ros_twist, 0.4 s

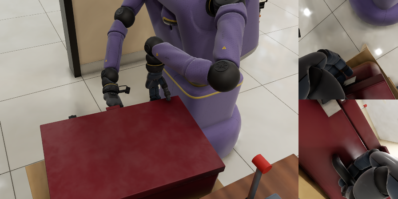R 593 250 50, 33 54 -77, 8 80 60, 0, tips 16 38 102, 26 45 104, 7 45 104. L 418 295 139, -4 79 -61, -17 59 79, 49, tips 16 -8 106, 26 -72 106, 7 -72 106. Camera 879 999 875, -37 -65 -66, -89 46 5

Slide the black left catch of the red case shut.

right_twist: {linear: {x: -0.008, y: -0.001, z: 0.000}, angular: {x: 0.00, y: 0.00, z: 0.00}}
right_gripper: {position: 0.000}
right_thumb: {thumb_x: 0.007, thumb_y: 0.001, thumb_z: 0.000}
right_index: {index_x: 0.000, index_y: 0.000, index_z: 0.000}
right_middle: {middle_x: 0.000, middle_y: -0.005, middle_z: -0.002}
left_twist: {linear: {x: 0.051, y: -0.003, z: 0.000}, angular: {x: 0.00, y: 0.00, z: 0.00}}
left_gripper: {position: 0.050}
left_thumb: {thumb_x: 0.000, thumb_y: 0.000, thumb_z: 0.000}
left_index: {index_x: 0.000, index_y: 0.000, index_z: 0.000}
left_middle: {middle_x: 0.000, middle_y: -0.003, middle_z: 0.001}
